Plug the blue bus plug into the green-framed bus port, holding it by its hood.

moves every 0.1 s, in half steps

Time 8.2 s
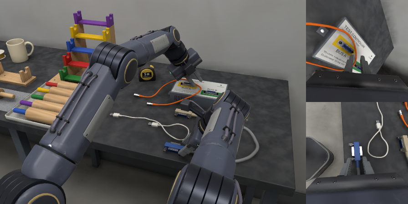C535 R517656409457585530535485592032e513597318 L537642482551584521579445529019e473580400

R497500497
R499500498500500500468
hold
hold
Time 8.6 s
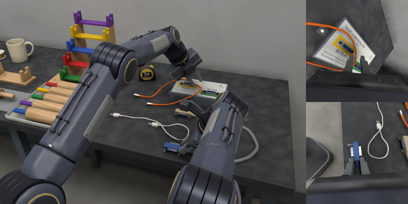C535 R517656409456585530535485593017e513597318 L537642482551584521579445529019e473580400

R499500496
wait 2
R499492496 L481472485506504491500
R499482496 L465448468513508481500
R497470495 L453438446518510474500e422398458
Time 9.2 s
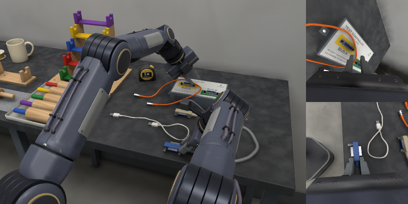C535 R517655409456585530535485593017e513597318 L534637479557579523575439524019e467571396

R499466498502500501500 L448448432518510474506
R499460498503502505500 L447458421520512472500
R499454498504502507500 L445466411520512470513
R497450495506502508500 L445474404520512470500
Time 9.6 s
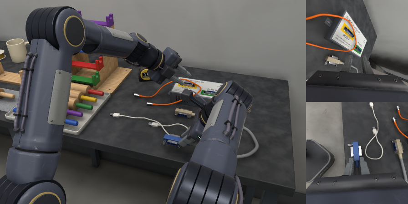C535 R517648409455584531536485592017e514595317 L524629466572564528564424510028e445553387

R497448495506502510500 L446478400520514470507
R497448495506504510500 L447484399521514468500
R497454497506504508500 L449488399521514468507
R497458495504502507500 L449492399521514468500
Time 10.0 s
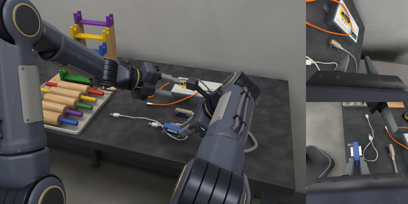C535 R516638408450579535539484591017e515590315 L513625445586542529546411493046e429547378

R499460496504502507500 L449496397521514468500
R499468496505502505500 L451502400521512468500
R497472495 L451504398522514466500
R497482495501500502500 L453512404521514468500
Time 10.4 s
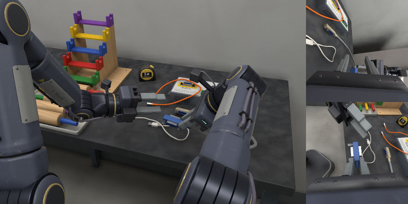C535 R516630408447576538541483590017e516588313 L501625421596514525521406473047e426546377

L456518411519512470500
R501498498 L465526430516510473500
L476532450512510478500
L487524472508506486500
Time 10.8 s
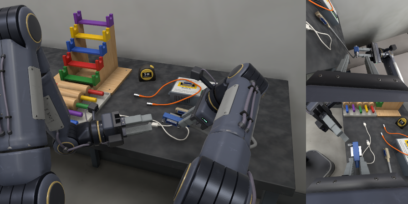C535 R516629408446575538541483590017e516588314 L494630406598494519502408461047e426556391

L495508488
hold
hold
hold
hold
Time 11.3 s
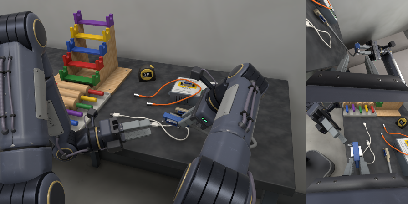C535 R516629408446575538541484590017e516588313 L493632405598491518499408460047e426559394

hold
L501500498
hold
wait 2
L518494501495498503500
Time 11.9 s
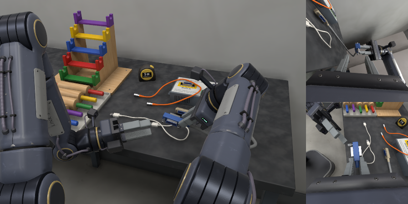C535 R516629408446575538541484590017e516588313 L494632405598491518499408460047e426559394

L539492502493496504500
L551492503491498504500
L550494505493498504500
L544494506
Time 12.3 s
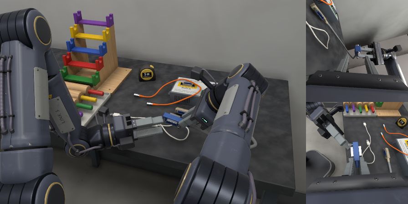C535 R516629408446575538541484590017e516588313 L503631407598495520503406465047e430557392

L536494504499498502488
L526496503
L520498501
L510498501
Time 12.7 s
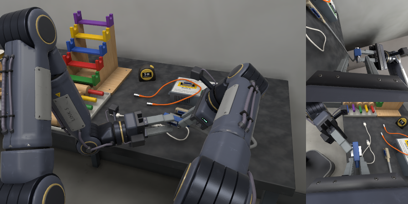C535 R516629408446575538541484590017e516588313 L509630408598496521504406466047e432557392

hold
hold
L499498498500500500466
hold
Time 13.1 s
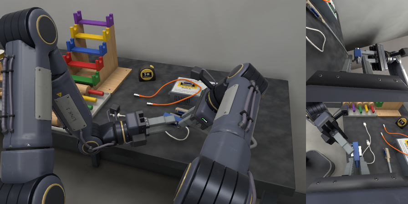C535 R516629408446575538541483590017e516588313 L510630408598496521504406466021e432557392

hold
hold
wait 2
R499498496502500501525
hold
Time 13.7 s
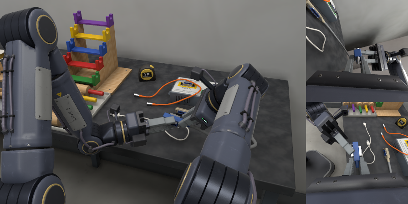C535 R516629408446575539541483590017e516588313 L510630408598496521504406466019e432557392

hold
R499498498
L499496498501500498500
hold
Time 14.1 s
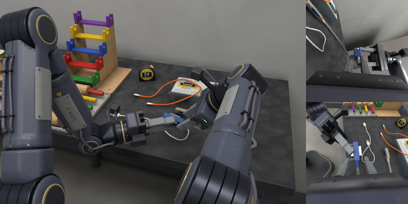C535 R516629408446575539541483590042e516588313 L510630408598497521504406466019e432557392

R505488489 L503492503496500499500
R516470473 L510486515487500503500
R517458453 L517480523478500506500
R506458433 L519476528471500509500
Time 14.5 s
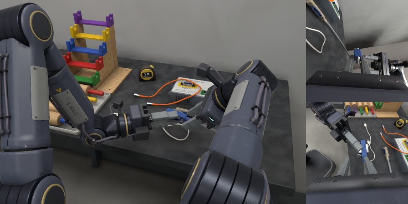C535 R519625403446575539541483590042e518581309 L512628411598501521506403475019e431554388

R488466420 L519476528468502510500
R476476413 L521478530468504510500
R470484411e483418425 L522480533466504511500
R471490417e481434433 L522482533466504511500
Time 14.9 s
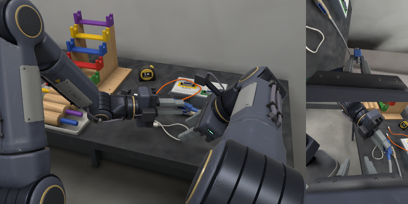C535 R514619384446574539541482589042e517561292 L518624419597516516515401502019e430549382

R470492426 L522484533465506513500
R474494441 L523486531465506513500
R481496455 L522486533465508513500
R490498477 L522488533467508514500
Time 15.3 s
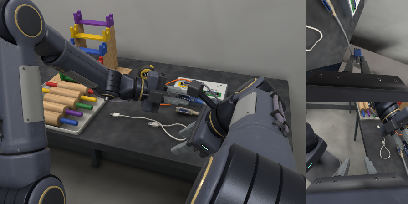C535 R510618373446574539541483589042e514552280 L522621427596528505526407525019e431548381

R496498491 L524490535467508514500
L524490533467506516500
L522492533466506518500
L523494531469506516500
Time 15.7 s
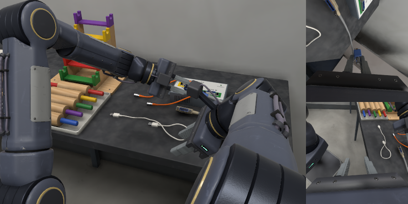C535 R510618373446575539541483590042e514551280 L527620434592538493537417542019e435552386

L522496533469506516500
L524498535468506518500
L522500535470504521500
L524502533470502521500
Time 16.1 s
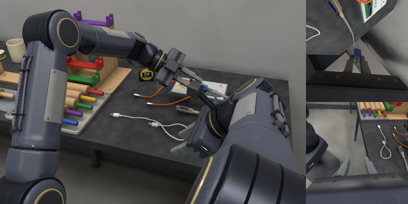C535 R510618373446575539541483590042e514551280 L532620442584549478552438559019e444558393

L524502535470500521500
L524504535470500521500
L524506535470498521500
L524510535470494521500
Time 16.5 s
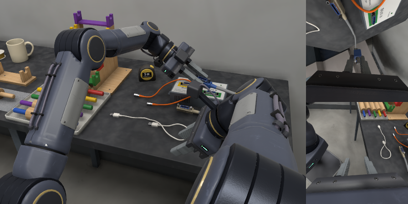C535 R510618373446575539541483590042e514551280 L537622449577554467559458569019e455571402

L524512535472490519500
L524516540477486517500
L528520543485480510500
L531528548493472504500
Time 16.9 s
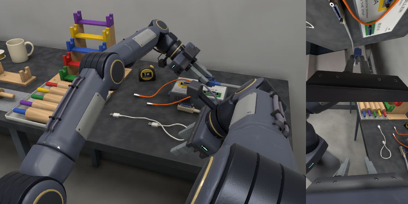C535 R510618373446575539541483590042e514551280 L542626458574557464556479580018e464588408

L531532546500470500500
L526536542502470499500
L521536537502474499500
L517534529502480501500
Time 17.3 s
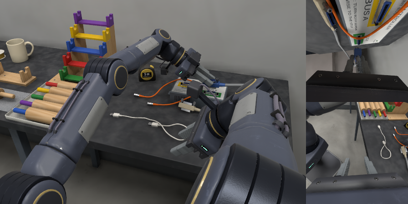C535 R510618373446575539541483590042e514551280 L548634468580557481536480591018e466593409

L512528518502488501500
L504516507502494501500
L500508500
hold
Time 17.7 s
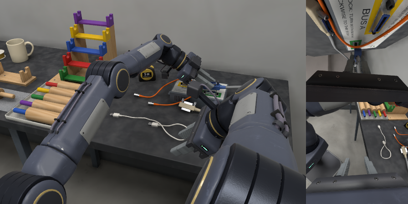C535 R510618373446575539541483590042e514551280 L549638470581557484533479592018e467595410

hold
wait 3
L499496496
L500496494
hold
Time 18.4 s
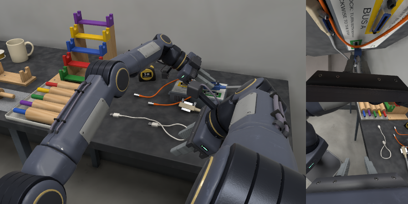C535 R510618373446575539541483590042e514551280 L550638470581557484533479592018e467595410

hold
hold
L499500498500498506500
L499500498497496512500
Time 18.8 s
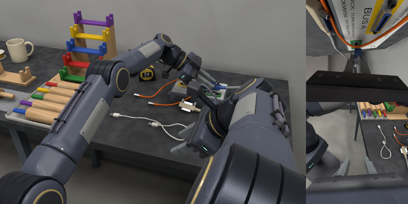C535 R510618373446575539541483590042e514551280 L550638470579559484532481593018e467594410

L501500498496496515500
L501502498495496517500
L501502496498496514500
L499500496499498510500
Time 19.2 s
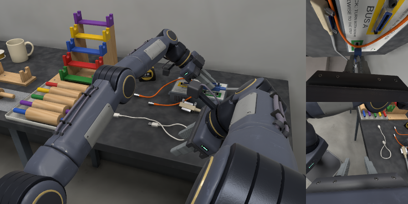C535 R510618373446575539541483590042e514551280 L550639470574566485531487594017e470599409

L497498495500498506500
hold
hold
hold
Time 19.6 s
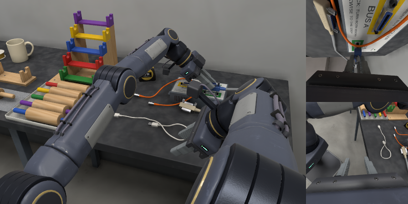C535 R510618373446575539541483590042e514551280 L550639470572568485531488594017e471599409

L499500496
L499500496499502502500
L499500496
L499506496
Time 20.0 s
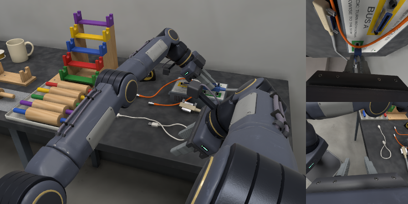C535 R510618373446575539541483590042e514551280 L550639470572568484531489594017e472602409

L499506496
L497508495
L499514496
L499518496499500502500
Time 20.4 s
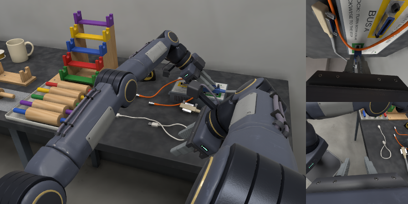C535 R510618373446575539541483590042e514551280 L550641470572568484532489594018e471602410

L499512496
L499510496
L499502496
L499492496502500501500
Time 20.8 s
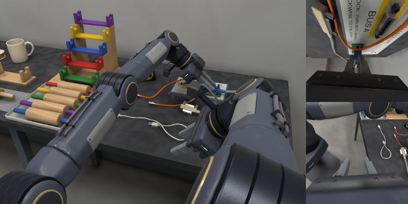C535 R510618373446575539541483590042e514551280 L550641470572568483531490594018e472604410

L499490496
hold
hold
hold
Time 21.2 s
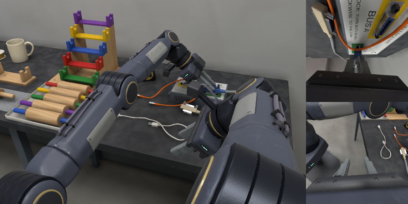C535 R510618373446575539541483590042e514551280 L550641470572568483531490594018e472603410

hold
L498490493502500501533
hold
hold
hold
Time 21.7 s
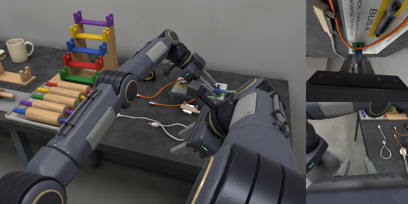C535 R510618373446575539541483590042e514551279 L550640470571568483531490594039e472602410

L499498498502500501500
hold
L497492497
L487470494504500499500
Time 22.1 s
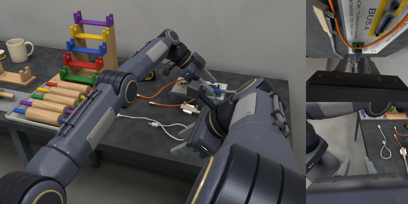C535 R510618373446575539541483590042e514551280 L550640470571568484532489594051e472602409

L475448491509500496500
L465434478512500495500
L457436466511500497500
L457442451511500497500
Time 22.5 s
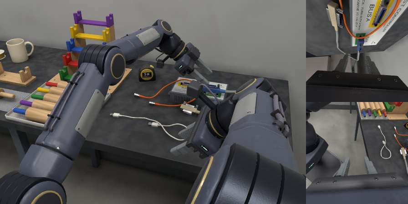C535 R510618373446575539541483590042e514551280 L543628466573567489531482593051e464579404

L459456439511500497500
L464466434511502497500
L471476445509502498500
L482484460506500500500
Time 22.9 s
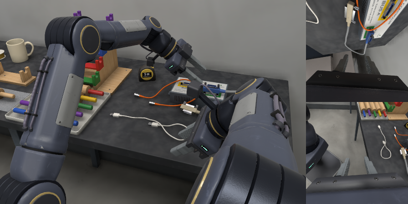C535 R510618373446575539541483590042e514551280 L536621454575566494531473591051e453560393

L491492481
hold
hold
hold
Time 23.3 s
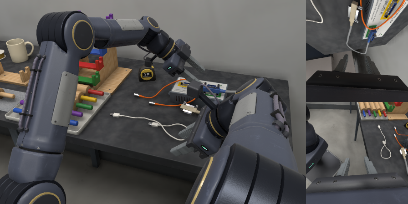C535 R510618373446575539541483590042e514552280 L535620452575566495530472591051e452558391

hold
hold
hold
hold
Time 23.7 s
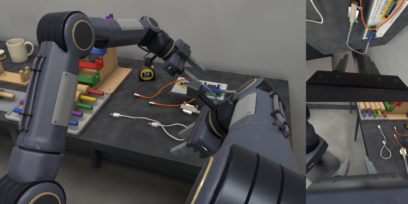C535 R510618373446575539541483590042e514551280 L535620452575566495530472591051e452558391

hold
hold
hold
hold
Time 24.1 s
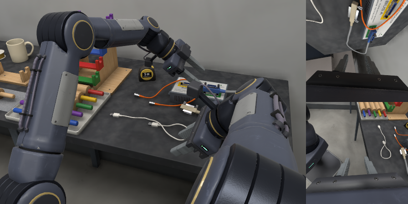C535 R510618373446575539541483590042e514551280 L535620452575566495530472591051e452558391

done
